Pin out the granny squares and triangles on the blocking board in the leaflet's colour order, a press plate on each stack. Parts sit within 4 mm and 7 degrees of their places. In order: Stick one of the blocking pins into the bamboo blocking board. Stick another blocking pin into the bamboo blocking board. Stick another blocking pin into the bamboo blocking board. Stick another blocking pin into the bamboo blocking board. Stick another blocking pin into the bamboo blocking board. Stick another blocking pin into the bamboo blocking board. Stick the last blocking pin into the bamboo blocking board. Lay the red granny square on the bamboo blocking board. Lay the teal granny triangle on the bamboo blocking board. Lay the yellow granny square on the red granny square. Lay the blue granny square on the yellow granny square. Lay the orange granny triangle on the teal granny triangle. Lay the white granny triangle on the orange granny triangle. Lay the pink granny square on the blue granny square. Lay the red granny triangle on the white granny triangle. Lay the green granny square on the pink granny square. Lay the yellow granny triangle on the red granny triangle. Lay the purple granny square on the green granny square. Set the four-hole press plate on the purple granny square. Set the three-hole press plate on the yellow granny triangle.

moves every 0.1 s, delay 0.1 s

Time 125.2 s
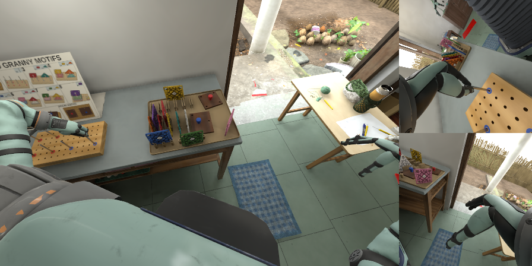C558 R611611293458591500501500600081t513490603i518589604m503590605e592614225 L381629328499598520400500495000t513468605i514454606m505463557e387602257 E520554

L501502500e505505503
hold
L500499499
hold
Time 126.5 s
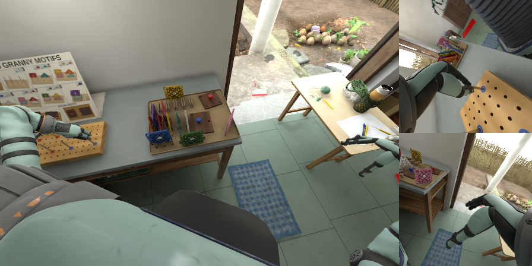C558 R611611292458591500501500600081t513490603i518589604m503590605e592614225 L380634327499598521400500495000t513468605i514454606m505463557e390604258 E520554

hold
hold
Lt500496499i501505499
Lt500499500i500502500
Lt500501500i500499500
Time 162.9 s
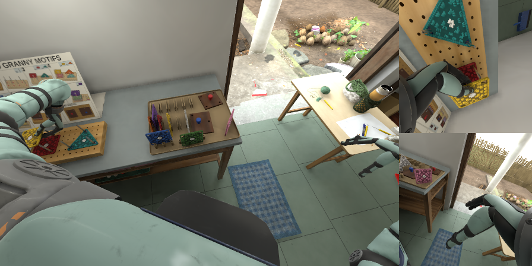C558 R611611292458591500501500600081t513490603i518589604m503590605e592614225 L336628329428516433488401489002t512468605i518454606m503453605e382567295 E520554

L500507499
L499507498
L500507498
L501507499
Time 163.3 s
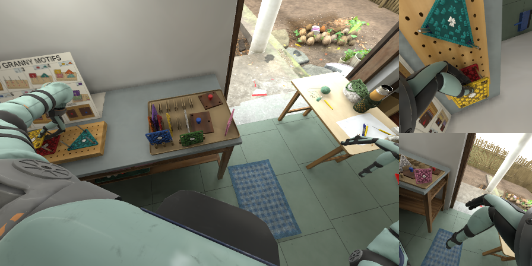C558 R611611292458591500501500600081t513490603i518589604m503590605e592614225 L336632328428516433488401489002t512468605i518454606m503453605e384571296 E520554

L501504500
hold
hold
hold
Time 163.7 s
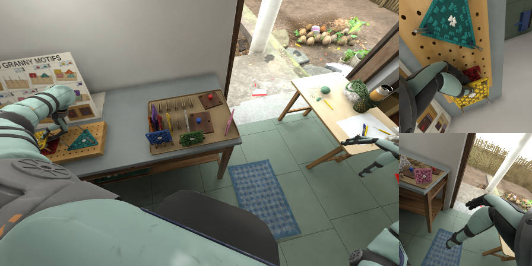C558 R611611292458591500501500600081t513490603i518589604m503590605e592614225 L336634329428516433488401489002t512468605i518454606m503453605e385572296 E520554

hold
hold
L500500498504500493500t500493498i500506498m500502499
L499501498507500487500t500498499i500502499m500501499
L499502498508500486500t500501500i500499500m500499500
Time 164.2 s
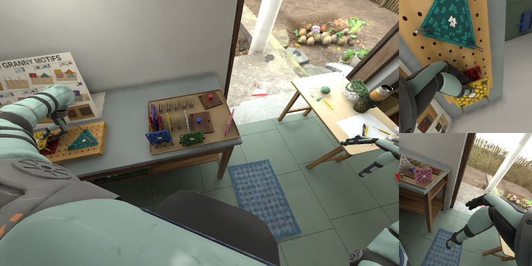C558 R611611292458591500501500600081t513490603i518589604m503590605e592614225 L336635328429524434480403486002t512468605i518455606m503453605e383570294 E520554

L499503498508500486500t500501500i500498500m500499500
L500502499507500486500t500501500i500498500m500498500
L502500500506500488500t500502500i500497500m500497500
L505501501505500491500t500505500i499493500m500494500
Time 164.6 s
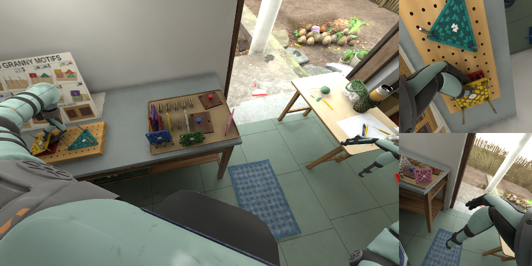C558 R611611292458591500501500600081t513490603i518589604m503590605e592614225 L336638329436546438461411476006t512470605i518452606m503451605e381569292 E520554

L507502502504500493500t500506500
L510499503t501504499m500497500
L511494504i500498499
L508486502499501499500
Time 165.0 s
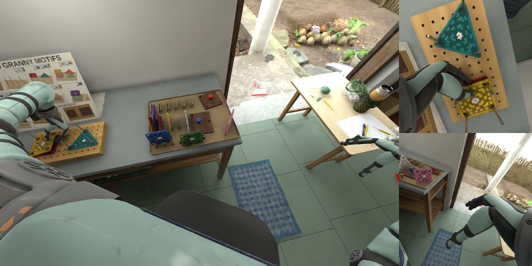C558 R611611292458591500501500600081t513490603i518589604m503590605e592614225 L339639330440553440453416472017t512475605i517446606m503446605e380568291 E520554

L506478499498504497500
L512474498496510495500
L522472498495515492500
L533472497493518489500
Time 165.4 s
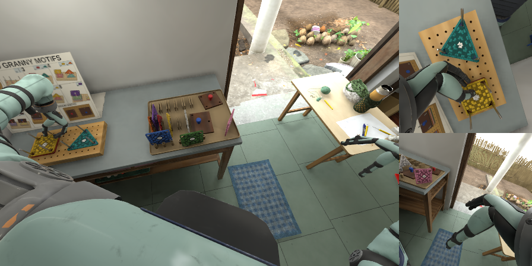C558 R611611292458591500501500600081t513490603i518589604m503590605e592614225 L344630331437554445446418481017t513476604i517445605m503446605e376560288 E520554

L541474497492521488500
L546477498492521487500
L550480498492521486500
L551483498493521486500
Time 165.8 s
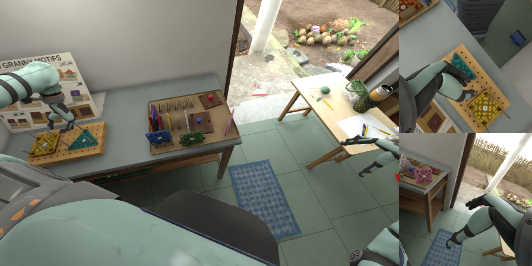C558 R611611292458591500501500600081t513490603i518589604m503590605e592614225 L363620331432561460431429510017t513476604i517445605m503446605e375550286 E520554

L551484497494520486500
L552486497494519485500
L553488498494519485500
L553490498494520485500
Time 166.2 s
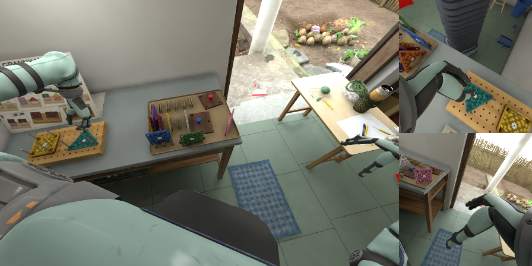C558 R611611292458591500501500600081t513490603i518589604m503590605e592614225 L383614331434570474425444535018t513476604i517445605m503446605e376548288 E520554

L552491498495520485500
L552492499496519484500
L553494498496519484500
L553496498496520484500
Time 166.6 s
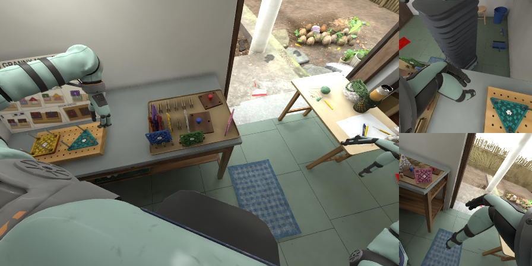C558 R611611292458591500501500600081t513490603i518589604m503590605e592614225 L409611331447584488431466564018t513476604i517445605m503446605e380554295 E520554

L552498499496520483500e516525519
L550500499497520482500
L548503499498520482500
L546506499498520482500e520519517
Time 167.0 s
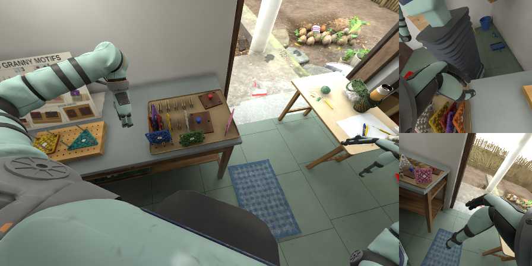C558 R611611292458591500501500600081t513490603i518589604m503590605e592614225 L432611330468595497449486585018t513476604i517445605m503446605e388564303 E520554

L542510499498519482500e521522514
L532514499499516483500
L521517499500513486500
L510518499500509491500e507514500
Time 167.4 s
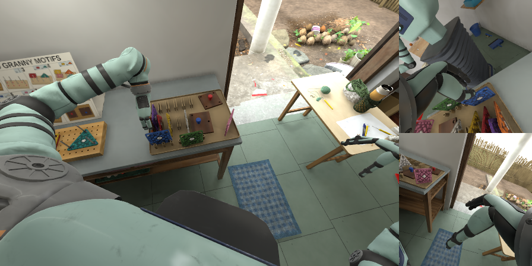C558 R611611292458591500501500600081t513490603i518589604m503590605e592614225 L448616331490599499470498595018t513476604i517445605m503446605e394572307 E520554

L503515499500505495500
L500508499
L500502499501501499500
L500499499
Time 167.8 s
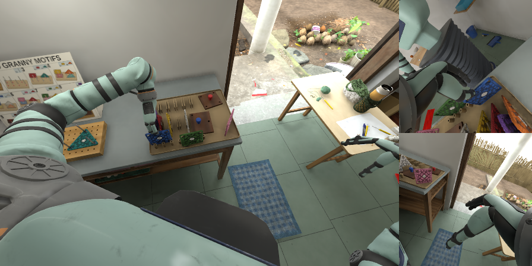C558 R611611292458591500501500600081t513490603i518589604m503590605e592614225 L452623330499600499479500598018t513476604i517445605m503446605e396577306 E520554

hold
hold
L500505499
L501512499500500499500
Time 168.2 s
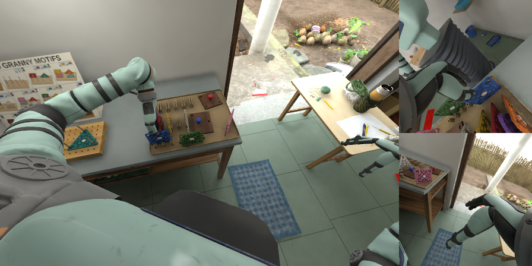C558 R611611292458591500501500600081t513490603i518589604m503590605e592614225 L452624331500600500479500598018t513476604i517445605m503446605e396578306 E520554

L501514498
L500512499
L500508499
L500505499
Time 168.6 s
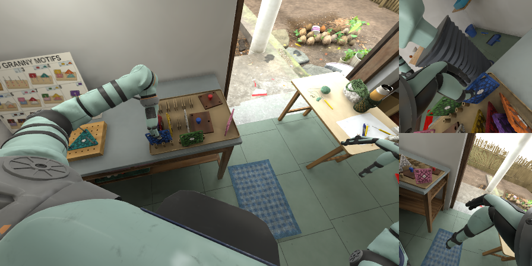C558 R611611292458591500501500600081t513490603i518589604m503590605e592614225 L452630330501600500480501598018t513476604i517445605m503446605e398582305 E520554

L500502499
hold
hold
Lt500498500i500502500m500503500
Lt500496500i500504500m500505500
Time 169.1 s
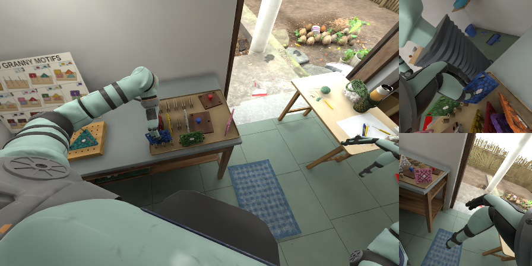C558 R611611292458591500501500600081t513490603i518589604m503590605e592614225 L452631330501600500480500598017t513475604i517446605m503446605e398583305 E520554

Lm500505500
Lt500497500i500504500m500505500
Lt500497500i500504500m500505500
Lt500497500i500504500m500505500
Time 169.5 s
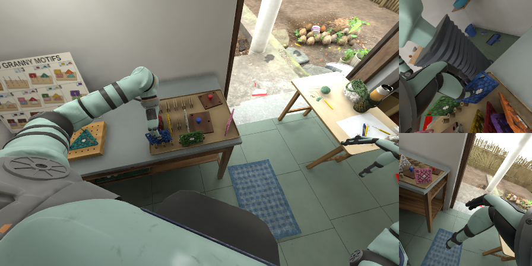C558 R611611292457591500501500600081t513490603i518589604m503590605e592614225 L452631330501600500480500598007t513471604i517450605m503452605e398583305 E520554

Lt500497500i500504500m500506500
Lt500501500i500504500m501501499
Li500505500
Lt499500500m500501499
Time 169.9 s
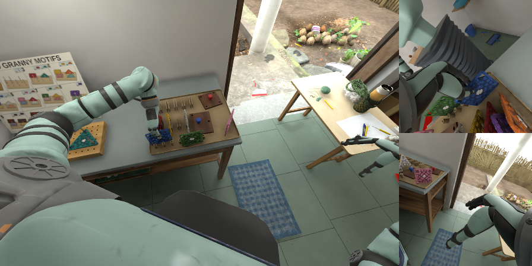C558 R611611292457591500501500600081t513490603i518589604m503590605e592614225 L452631330501600500480500598005t513472604i517455606m504455605e398583305 E520554

Lt500494499i500501499m500504500
Lt500489497i500503498m500505499
L499498499i500502498
L499491499i500504498
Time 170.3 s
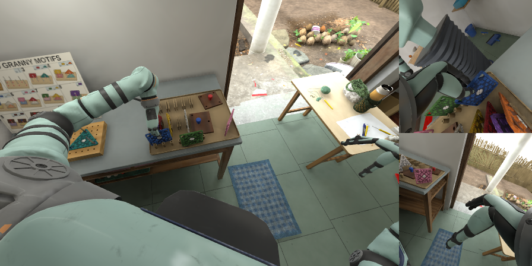C558 R611611292457591500501500600081t513490603i518589604m503590605e592614225 L452631330501600500480500598002t513470604i518455605m503457606e398582305 E520554

L500482499m500504498
L499473499503501501500
L496467498506501502500
L485467496512499507500
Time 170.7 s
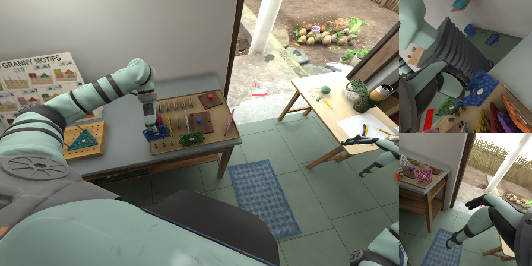C558 R611611292457591500501500600081t513490603i518589604m503590605e592614225 L451620330499600505480495598002t513470604i518455605m503457606e394575306 E520554

L473471495519497512500e476474487
L463477495519494515500e474473481
L457483496517490517500e476470480
L453488497514488518500e479470479
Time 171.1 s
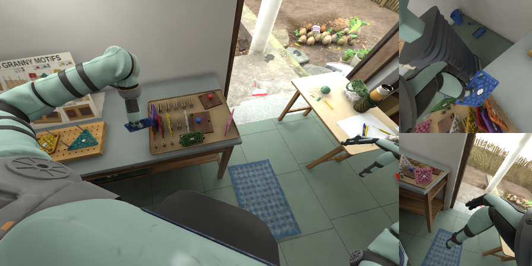C558 R611611292457591500501500600081t513490603i518589604m503590605e592614225 L435610330476592532476463590002t513470604i518455605m503457605e383562298 E520554

L452491497512487519500
L452492497511487519500
L451495497510486519500
L450497497509484519500
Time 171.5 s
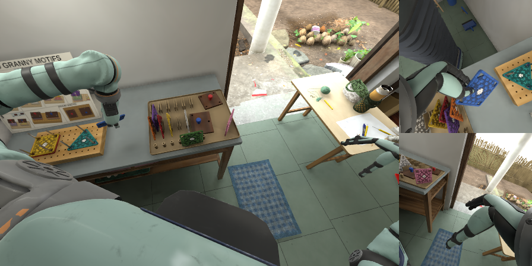C558 R611611292457590500501500600081t513490603i518589604m503590605e592614225 L413607330445574538473441576002t513470604i518455605m503457605e376548289 E520554

L449498497508484518500e495477486
L448499498508484518500e497480489
L448500498508484518500e499481492
L447502498508484517500
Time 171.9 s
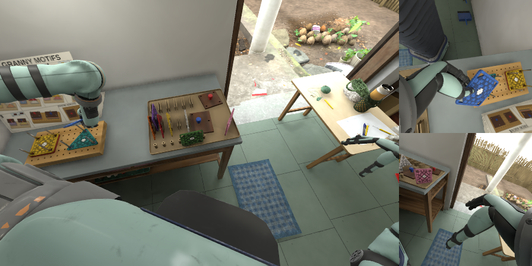C558 R611611292458591500501500600081t513490603i518589604m503590605e592614225 L389606329419551530474425560002t513470604i518455605m503457605e375537284 E520554

L446505498509483516500
L446505498511483515500
L447507498512484513500
L447509498513483512500t500492498m501505498
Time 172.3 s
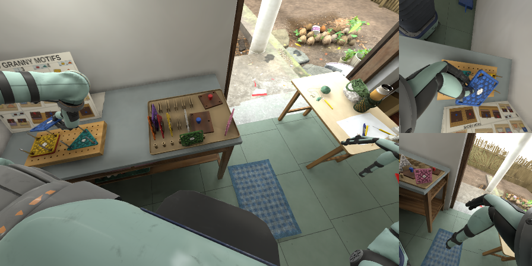C558 R611611292457591500501500600081t513490603i518589604m503590605e592614225 L365608329405528513479411541002t513470604i518455605m503457605e375534283 E520554

L448512498514482511500
L452515498516483509500
L456518498517483507500
L466520498516485504500
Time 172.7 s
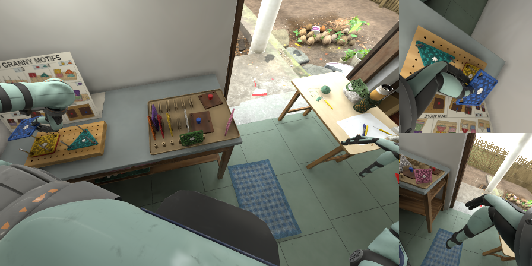C558 R611611292458591500501500600081t513490603i518589604m503590605e593614225 L343614328401514491484402514002t513470605i518455605m504457606e373543280 E520554

L478521498514488502500
L489519499510493501500
L496515499505497500500
L499509498502498499500
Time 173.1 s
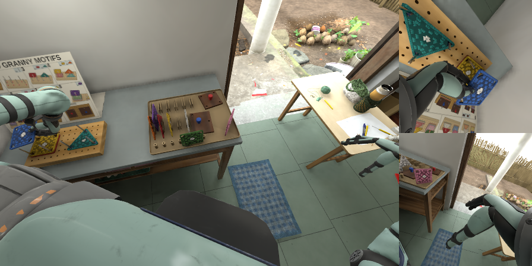C558 R611611292458591500501500600081t513490603i518589604m503590605e593614225 L337623328403515481485401498002t514470605i518455605m504457606e372552279 E520554

hold
hold
hold
hold
L501500499492505500500
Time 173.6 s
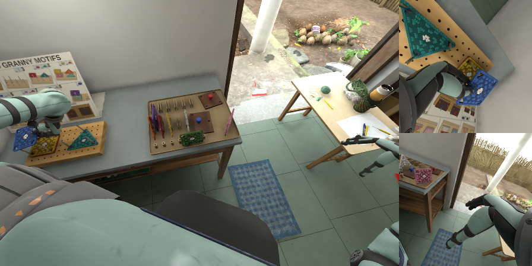C558 R611611292458591500501500600081t513490603i518589604m503590605e593614225 L337624328403516480484401497002t514470605i518455605m504457606e372553279 E520554

L502501499484509499500
L502504499489506499500
L501506499
L500506498
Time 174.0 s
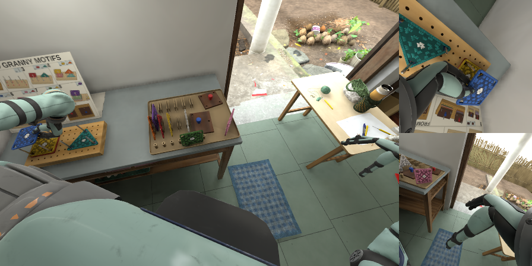C558 R611611292458591500501500600081t513490603i518589604m503590605e593614225 L337626328402514486484402513002t514470605i518455605m504457606e372557280 E520554

L500506498
L500507499500500500500
L500507499
L500506498
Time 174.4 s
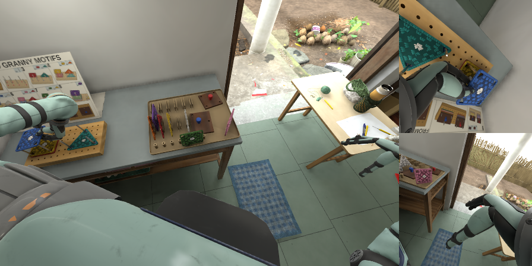C558 R611611292458591500501500600081t513490603i518589604m503590605e593614225 L337629328402514486484402514002t514470605i518455605m504457606e373560280 E520554

L500506498i499504499m500505497
L500507499
L500508499
L501505499t502491497i500501499m501506496
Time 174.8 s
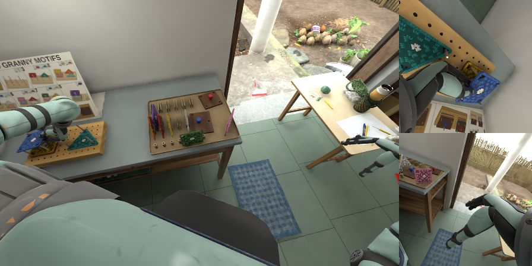C558 R611611292458591500501500600081t513490603i518589604m503590605e592614225 L337633328402514486484402514002t513471605i517456605m503457605e374564280 E520554

hold
L500499499
hold
Lt499492497i500505499m500504498
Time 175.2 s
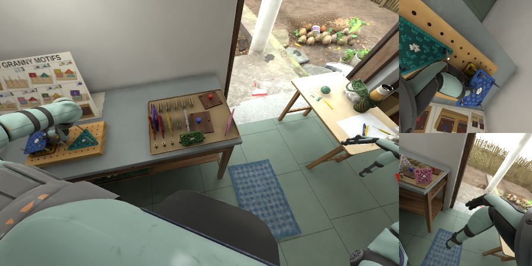C558 R611611292458591500501500600081t513490603i518589604m503590605e593614225 L337635328402514486484402514001t515470604i517454605m504458604e374565280 E520554

hold
hold
L500498498501500493500t499496499i500502499m500502499
L499498498502500485500t500499500i500499500m500501500
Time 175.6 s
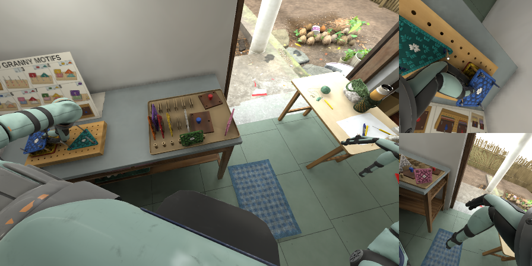C558 R611611292458591500501500600081t513490603i518589604m503590605e593614225 L337635328402516486482403514002t514470604i518455605m504458605e373563279 E520554

L499499499503500483500t500501500i500498500m500499500e495491491
L499501499503500484500t500501500i500498500m500498500
L500501499503500486500t500502500i500497500m500497500
L502500500503500487500t500503500i500497500m500497500
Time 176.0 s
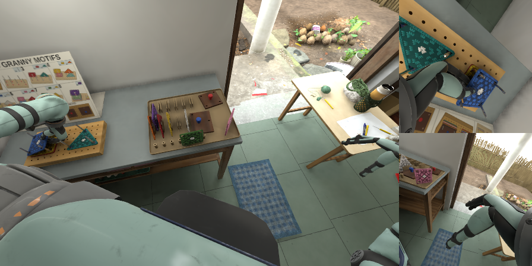C558 R611610292458591500501500600081t513490603i518589604m503590605e593614225 L336636327409540487459409510005t515472605i518453605m504456605e371560276 E520554

L505500500502500489500t500503500i500496500m500497500
L508499500501500492500t500501500
L511496500
L512493500
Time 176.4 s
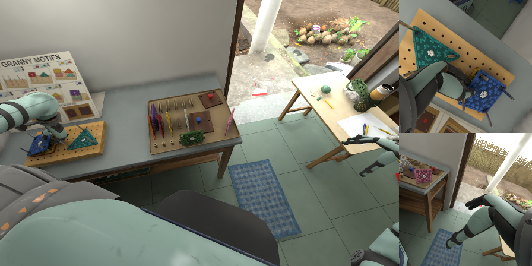C558 R611610292458591500501500600081t513490603i518589604m503590605e593614225 L339637328416553488446416508011t514474605i518449605m504453605e371558275 E520554

L508486500m500497500
L503478500501500499500t499500500m500496500
L504471498504500497500i500499500m499496500
L511468496507501495500e498459491
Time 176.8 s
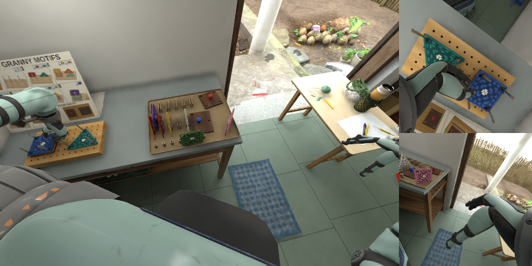C558 R611610292458591500501500600081t513490603i518589604m503590605e593614225 L342630328417554489445417506013t514474605i518448605m504450605e370548274 E520554

L528476495511503491500t499500500e494477475
L543484494515505488500m500499500e490500460
L549490493516505488500e491517457
L551495494516504488500e494526459
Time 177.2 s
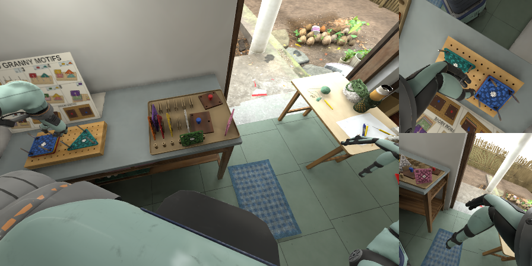C558 R611611292457591500501500600081t513490603i518589604m503590605e592614225 L354622328424564503436424497014t513474605i518447605m503448605e368544264 E520554

L552498495515504489500e498528468
L554501495515504489500e500524474
L554504495515504489500
L555504495515504489500
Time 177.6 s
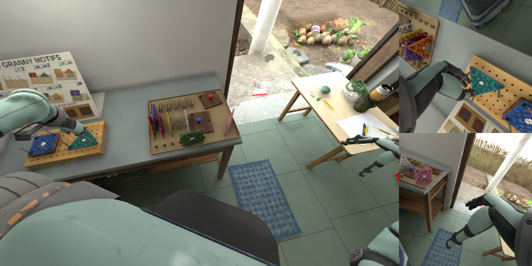C558 R611611292458591500501500600081t513490603i518589604m503590605e592614226 L381622326438574526422440484014t513474605i518447605m504447605e366556247 E520554

L555506496515505488500
L554508496515505488500e511540482
L554509497515504489500e514543484
L554510498515504488500e516541485
